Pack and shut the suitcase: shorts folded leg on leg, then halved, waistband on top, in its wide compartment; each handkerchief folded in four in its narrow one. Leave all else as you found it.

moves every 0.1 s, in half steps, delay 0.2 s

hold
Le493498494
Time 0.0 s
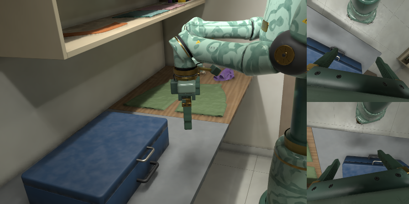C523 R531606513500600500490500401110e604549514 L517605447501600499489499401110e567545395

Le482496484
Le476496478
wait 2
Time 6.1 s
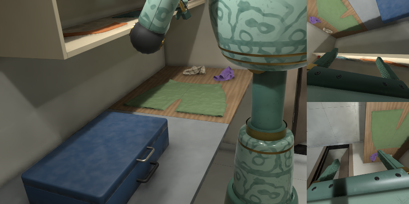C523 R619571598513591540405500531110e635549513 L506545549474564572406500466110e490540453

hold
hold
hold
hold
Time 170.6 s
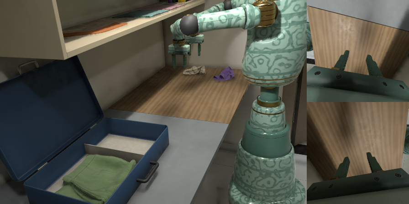C523 R555627719498600502591503459050e617561756 L526627655497600502410497544050e535557583

B500491500
B500494500
hold
hold
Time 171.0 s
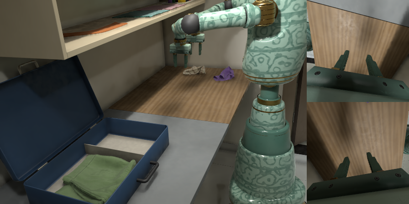C523 R556627723498600502591503459050e618561760 L527627658497600502410497544050e537557587

hold
hold
R502510499e500512500 L502510499e499516498
R502526499e499530503 L500526500e497536499
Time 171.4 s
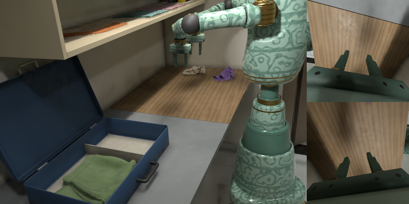C523 R556627723498600502591503459050e618561760 L527627658497600502410497544050e537557587

R500542500e497544504 L500542500e495550498
R498552501e495552504 L500552500e494556501
R500550500e495552504 L500550500e493554499
R502544499e496548506 L502544499e493550499
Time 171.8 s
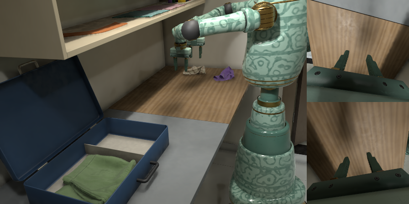C523 R556637723498600502591503459050e618570761 L527637658497600502410497544050e536567587

R502538499e496544506 L503538501e493546499
R500536500e496540506 L500534500e493542499
R501536502e494538507 L500536500e493540499
R501538502e494540507 L502538499e491542500
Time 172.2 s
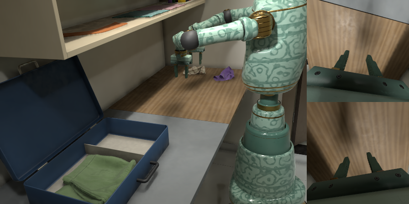C523 R556645723497600502591503459050e617579762 L527645658497600502410497544050e534577586

R502534499e494540507 L502536499e490544498
R502524499e495534509 L500524500e489536496
L502508499
L502498499
